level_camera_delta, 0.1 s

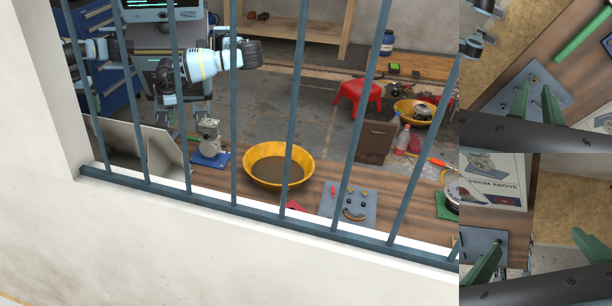R -552 679 1190, -1 100 1, -100 -1 0, 110. L -237 767 1257, 0 100 -1, 22 -1 -98, 20. Base. Camera 846, -1 60 80, 100 1 0

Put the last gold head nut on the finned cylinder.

R500500500 L498505502500499501500
